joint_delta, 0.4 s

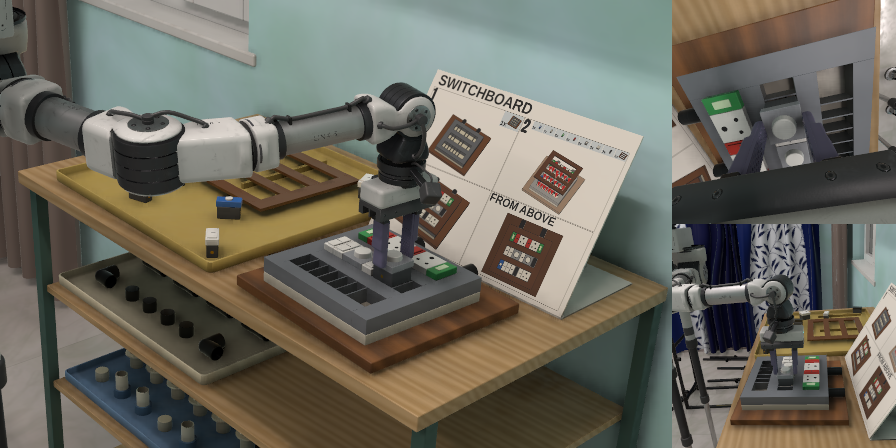R joints 91 88 -84 73 88 -95 -102, 601 -501 102, 0 1 -100, -99 10 0, 43. Torso joints 643. Base. Camera -545 -1455 818, 66 62 -41, 70 -71 5

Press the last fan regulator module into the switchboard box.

R498474488498478519498490 B500500500
